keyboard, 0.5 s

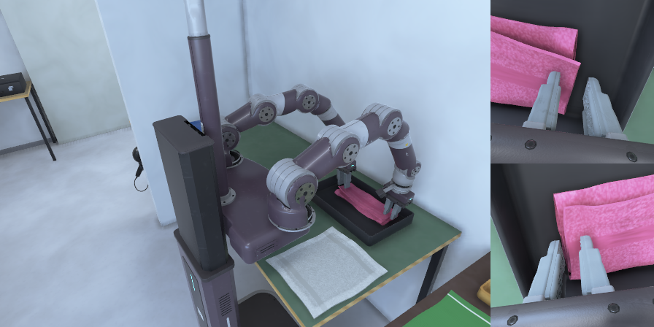R 493 810 904, -6 100 8, -54 -10 84, 20. L 374 810 1113, 5 99 -9, -45 10 89, 28. Base. Camera 1629, -4 52 85, 100 7 0

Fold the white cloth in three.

R> r26 s5 k2 l1 z10 L> a4 r26 w3 i2 j1
